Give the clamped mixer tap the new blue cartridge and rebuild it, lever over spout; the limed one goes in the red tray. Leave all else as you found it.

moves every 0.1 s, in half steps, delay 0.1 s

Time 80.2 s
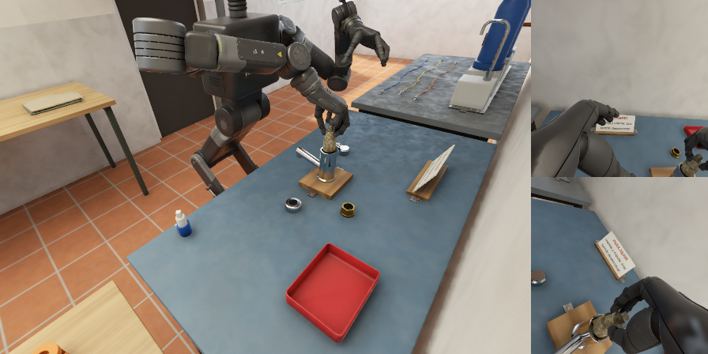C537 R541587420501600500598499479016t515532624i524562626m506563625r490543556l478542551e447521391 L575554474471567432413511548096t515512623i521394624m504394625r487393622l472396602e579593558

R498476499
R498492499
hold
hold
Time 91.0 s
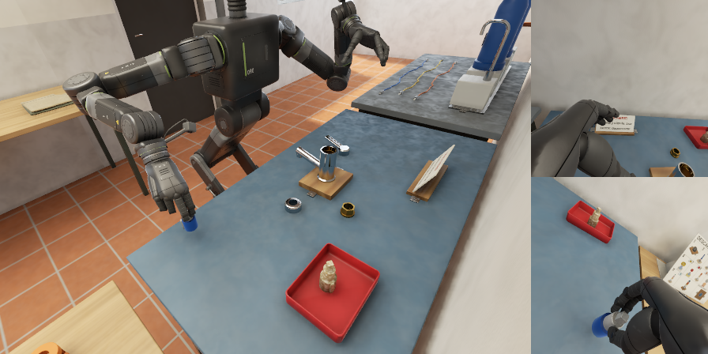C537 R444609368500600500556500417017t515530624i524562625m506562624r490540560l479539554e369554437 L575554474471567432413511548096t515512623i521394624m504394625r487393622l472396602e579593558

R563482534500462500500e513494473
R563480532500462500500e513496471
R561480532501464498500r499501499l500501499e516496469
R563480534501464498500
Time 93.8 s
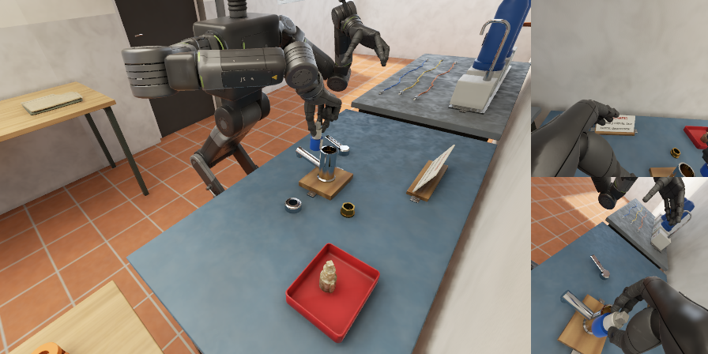C537 R532583416500600500565500576017t515530624i524562625m506562624r490543556l478542551e442531389 L575554474471567432413511548096t515512623i521394624m504394625r487393622l472396602e579593558

R537512522500478500500
R519514512500488500500
hold
hold
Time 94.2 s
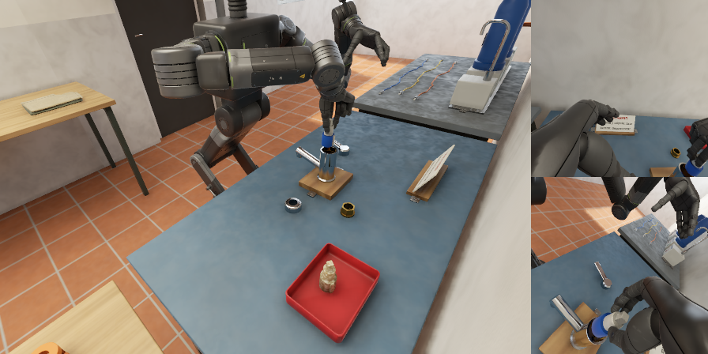C537 R540585420500600500552500585017t515530624i524562625m506562624r490543556l478542551e454533390 L575554474471567432413511548096t515512623i521394624m504394625r487393622l472396602e579593558

hold
hold
R500498500t503519494i498488496m500491496
R499498497
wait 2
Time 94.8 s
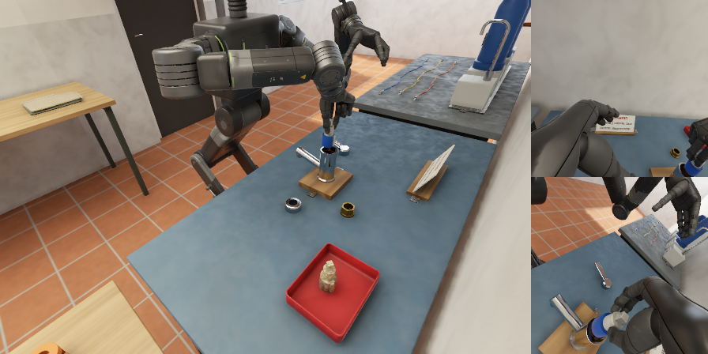C537 R540585420500600500552500585017t515530624i524562625m507562624r490543556l478542551e454533390 L575554474471567432413511548096t515512623i521394624m504394625r487393622l472396602e579593558

hold
R500504500501502498500
R502508501501506498500
R502512501501508496500e492496500
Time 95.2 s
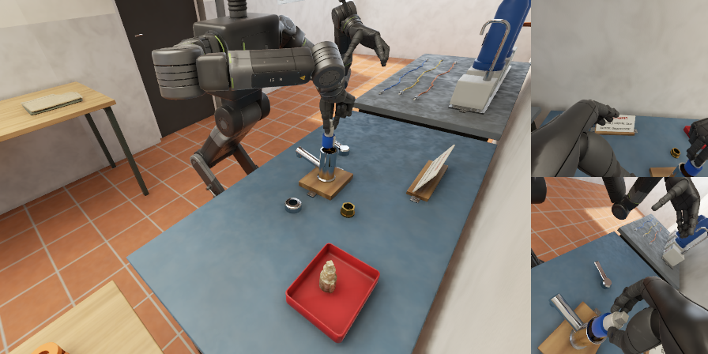C537 R540585420501600501553499585017t515530624i524562625m507562624r490543556l478542551e454533389 L575554474471567432413511548096t515512623i521394624m504394625r487393622l472396602e579593558

R503510499501506496500e492498500 Le501500498
R501510498501504498500
R498514499500502500500
R500512500
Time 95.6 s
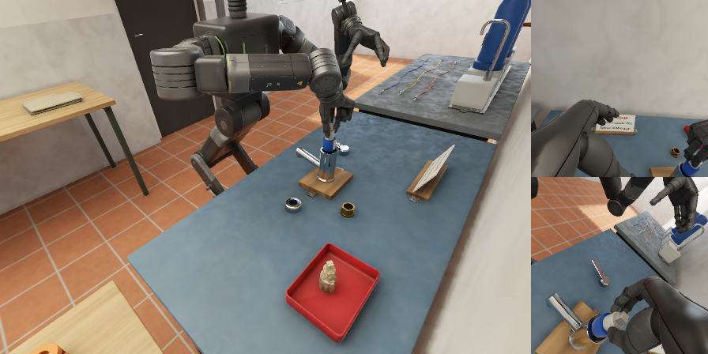C537 R541588420502600501556498583017t515530624i524562625m507562624r490543556l478542551e453533389 L575554474471567432413511548096t515512623i521394624m504394625r487393622l472396602e579593558

R499512502
R502510501
R502510501
R501510498
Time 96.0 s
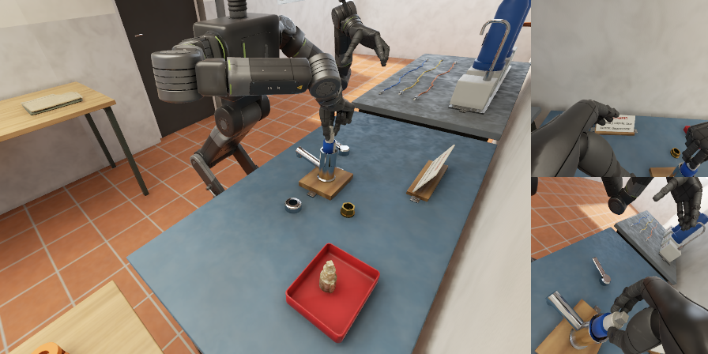C537 R541590419502600501556498583017t515530624i524562625m507562624r490543556l478542551e453534389 L575554474471567432413511548096t515512623i521394624m504394625r487393622l472396602e579593558

R500508500
R500508500
R499510502
R497512501
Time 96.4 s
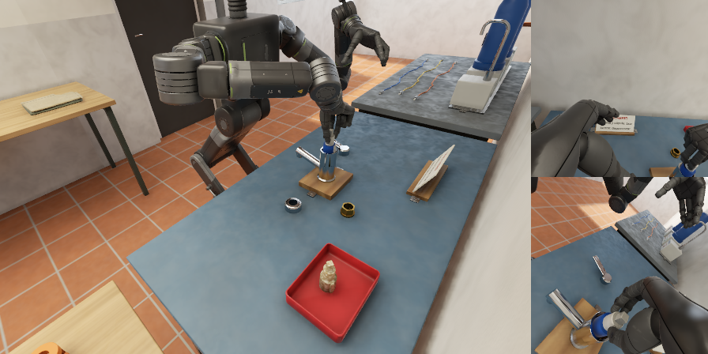C537 R541592419502600501556498583017t515530624i524562625m507562624r490543556l478542551e454536389 L575554474471567432413511548096t515512623i521394624m504394625r487393622l472396602e579593558

R497514501
R498516499
R500520500
R500520500
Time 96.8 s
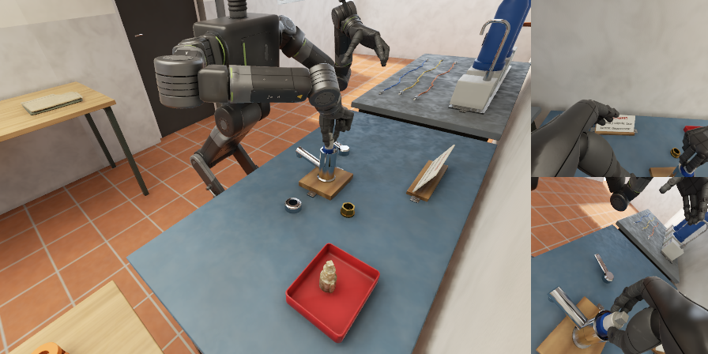C537 R541595419502600501556498583017t515530624i524562625m507562624r490543556l478542551e453537389 L575554474471567432413511548096t515512623i521394624m504394625r487393622l472396602e579593558

R499518502
R499514502
R499510502
R500506500
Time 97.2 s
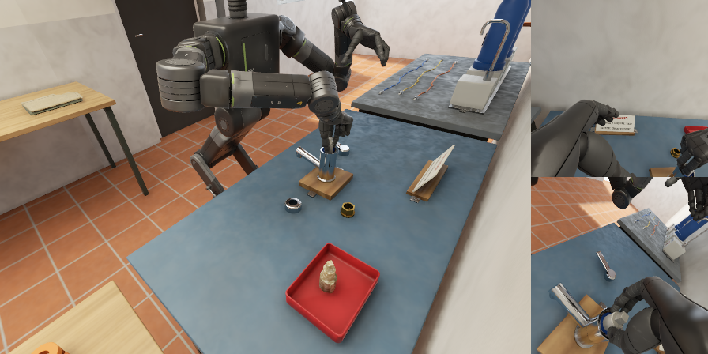C537 R541599419502600501556498583017t515530624i524562625m507562624r490543556l478542551e454539389 L575554474471567432413511548096t515512623i521394624m504394625r487393622l472396602e579593558

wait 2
Rt502514496i498491497m499493497
Rt501505499i499497499m500498499
R500500500500502500500t500499500i500501500m500501500
Rt500499500i500501500
Rt500498500i500502500m500502500
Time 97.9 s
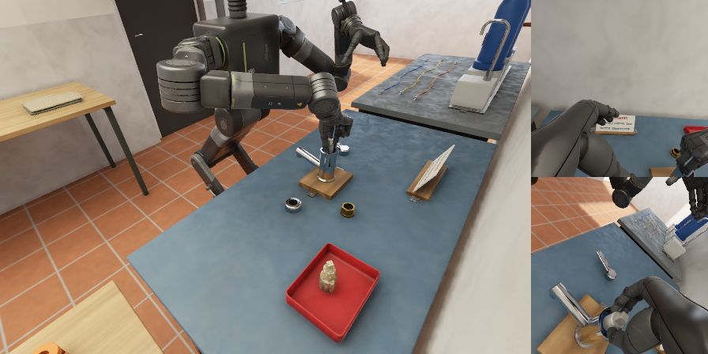C537 R541600419502600501557498582019t515529624i524563625m507563624r490543556l478542551e454539389 L575554474471567432413511548096t515512623i521394624m504394625r487393622l472396602e579593558

R499498502t500498500i500502500m500502500
R499486502t500494500i500507500m500506500r500499501l500499501
R498468499500498500500t500488500i500512500m500512501r500499502e497478501
R498448499t500488500i500513500m500513501r500498506l500498505
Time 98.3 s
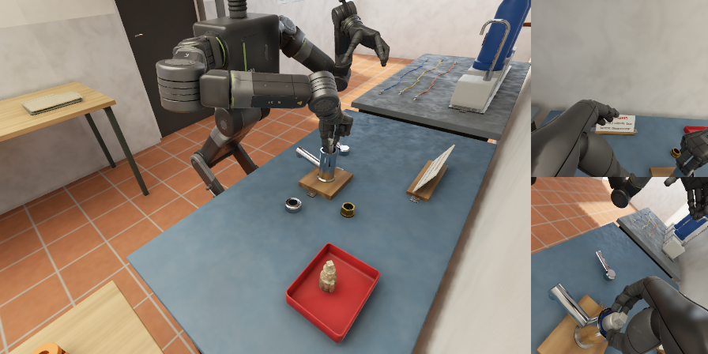C537 R541598419502600501557498582028t515524624i524568625m507567624r490543556l478541551e454539389 L575554474471567432413511548096t515512623i521394624m504394625r487393622l472396602e579593558

R499440496500500500500m500510501r500499504l500499504
R506466473500508500500r500498507
R513504443499518502500r500499505l501499503
R517540426499522502500l501499503
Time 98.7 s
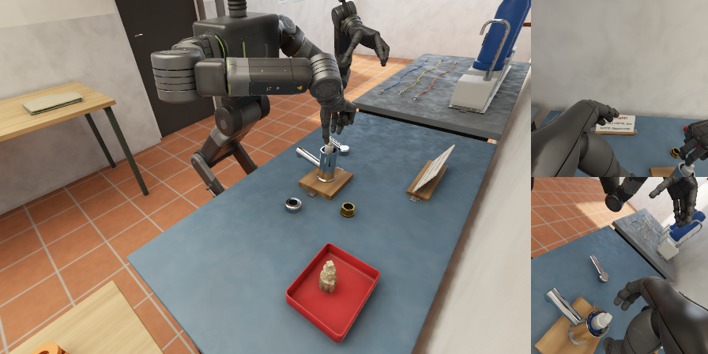C537 R542590416502600501559498580049t515514624i524579625m507579625r490540563l478540556e453535389 L575554474471567432413511548096t515512623i521394624m504394625r487393622l472396602e578593558

R517558424499524502500r500500502
R517568424499524502500l500500502e513528500
R517568424499522502500e514526502
R517566426498522499500e520528502
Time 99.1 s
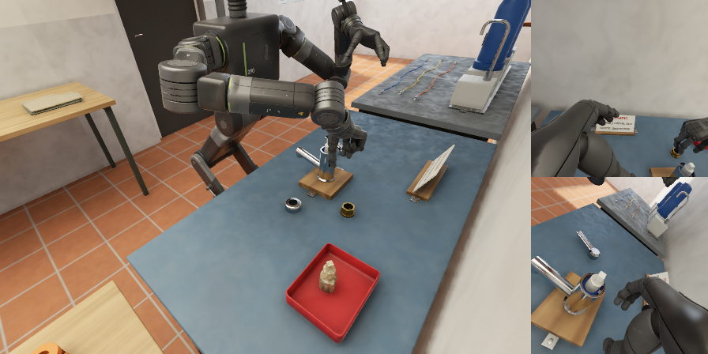C537 R546602400501600501572499569050t515514624i524579625m507579625r490540566l479539559e455540389 L575554474471567432413511548096t515512623i521394624m504394625r487393622l472396602e579593558

R514562427498522499500
R513556437497520501500
R511544451499516502500
R506526473
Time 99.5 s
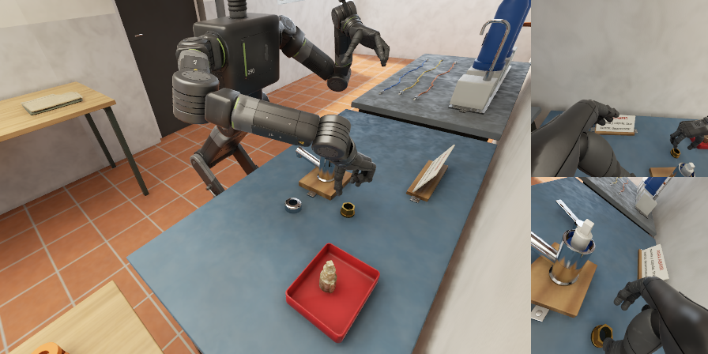C537 R549614386500600500581500558050t515514624i524579625m507579625r490540566l478539559e459546390 L575554474471567432413511548096t515512623i521394624m504394625r487393622l472396602e579593558

R501508490
hold
hold
hold
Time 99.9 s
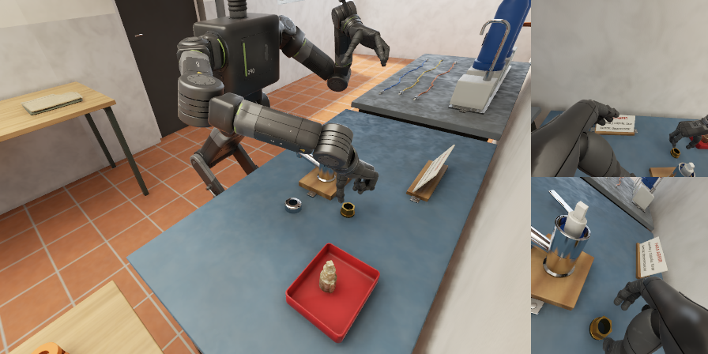C537 R549616383500600500582500557050t515514624i524579625m507579625r490540566l478539559e461548390 L575554474471567432413511548096t515512623i521394624m504394625r487393622l472396602e579593558

R499520502t500501500
R499538502500502500500t500506500i499497500m500497500
R497548501t500502500i500499500m500499500
R499540497t500508499i499496499m500496499r500500499
R498534499t500499500i500501500m500501500r500500501
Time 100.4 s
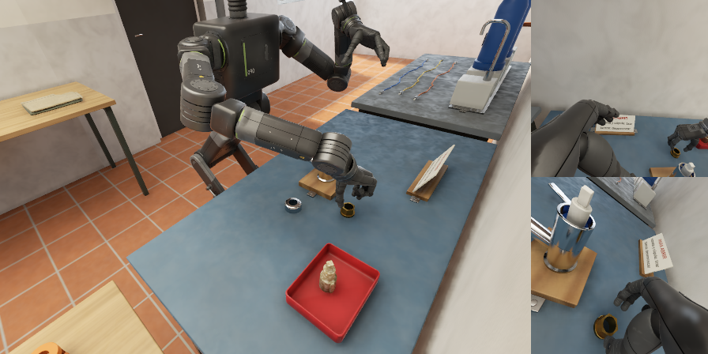C537 R549623383500600500583500556045t515517624i524577625m507577625r490540566l478539559e462552391 L575554474471567432413511548096t515512623i521394624m504394625r487393622l472396602e579593558

R499526502498502499500i500501500m500501500
R499514502t500496501r500500501
hold
hold
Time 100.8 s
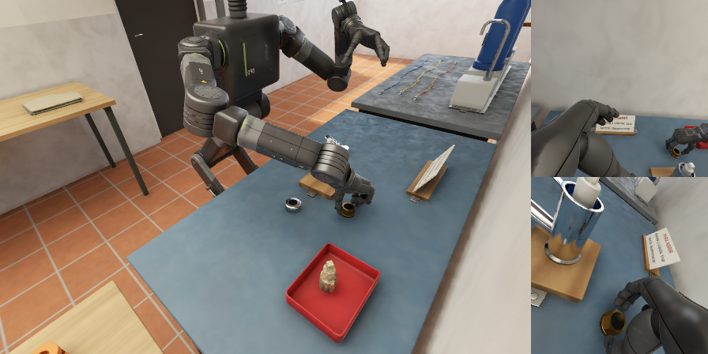C537 R549628383500600500583500555046t515517624i524578625m507578625r490540566l478539559e462555391 L575554474471567432413511548096t515512623i521394624m504394625r487393622l472396602e579593558

hold
Rt500504500i500497500m500497500
Rt500509500i500492500m500492500
Rt500513500i500488500m500488500
Rt500508500i500492500m500492500
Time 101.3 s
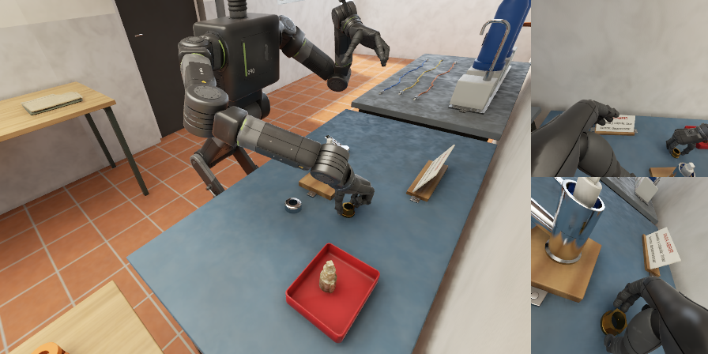C537 R549628383500600500583500555037t515521625i524573625m507573625r490540566l478539559e462555391 L575554474471567432413511548096t515512623i521394624m504394625r487393622l472396602e579593558

R500496500t500506499i500498500m500497500r500500499
R500490500t501513497i499496499m499496498r500500497l501501498e501490498
R499472502t502521493i499492497m499492496e495480496
R499454504i499490497r500500497l501501497e491472495
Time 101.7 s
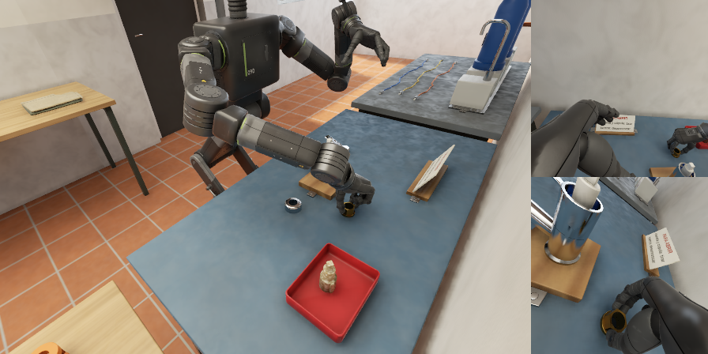C537 R549627383500600500583500555028t515526624i524569626m506569625r490540565l479539558e462554391 L575554474471567432413511548096t515512623i521394624m504394625r487393622l472396602e579593558

R498432506501498498500t502520494i499488497m500489496r500500497e485464493
R496424511502492501500l500500498e489464495
R495428517502482501500r500500497l500500498e492468498
R495442524500472500500t501520494r500500497l500500498e506474500
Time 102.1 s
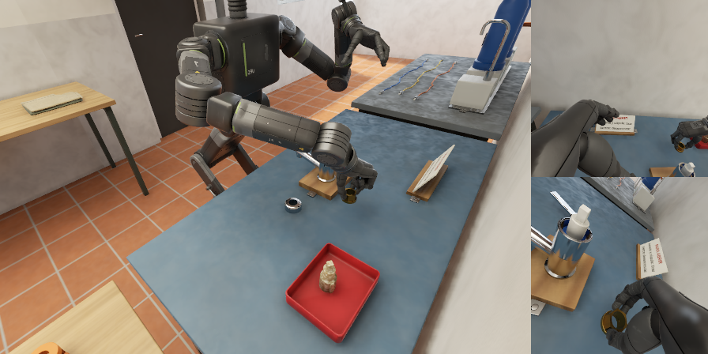C537 R549614385500600500581500558027t515527624i524569625m506569625r491540562l479540556e460548390 L575554474471567432413511548096t515512623i521394624m504394625r487393622l472396602e579593558

R494456527500466500500
R492464531500464500500r500501497l500501498
R492468533500464500500
R492470533500464500500
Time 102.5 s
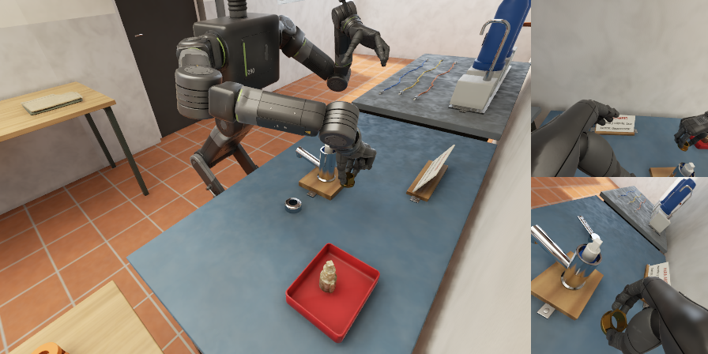C537 R548606389500600500568500573026t515527624i524568625m507568625r491540559l479540554e461544390 L575554474471567432413511548096t515512623i521394624m504394625r487393622l472396602e579593558

R492470533500464500500r499501498l500501498
R492470531500464500500
R492470531500464500500
R492470531499464502500r500502499
